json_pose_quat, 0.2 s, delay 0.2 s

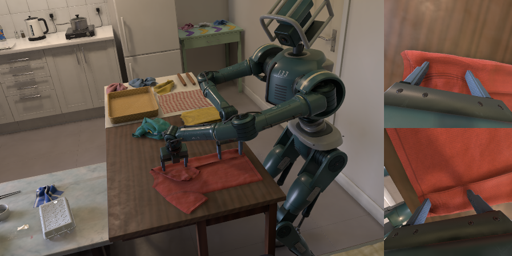R 332 -8 800, 0 1 -100, 100 0 0, 88. L 593 -5 802, 1 -33 -94, -100 1 -1, 88. Base. Camera 743 1225 1656, -17 -86 -48, -97 24 -9
{"right": {"position": [0.332, -0.008, 0.800], "rotation": [0.005, -0.707, -0.707, -0.002], "gripper": 0.088}, "left": {"position": [0.593, -0.005, 0.802], "rotation": [0.117, 0.693, -0.701, 0.123], "gripper": 0.088}, "base": [0.000, 0.000, 0.000]}

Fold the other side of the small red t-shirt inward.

{"right": {"position": [0.333, -0.008, 0.800]}, "left": {"position": [0.593, -0.005, 0.801], "gripper": 0.091}}
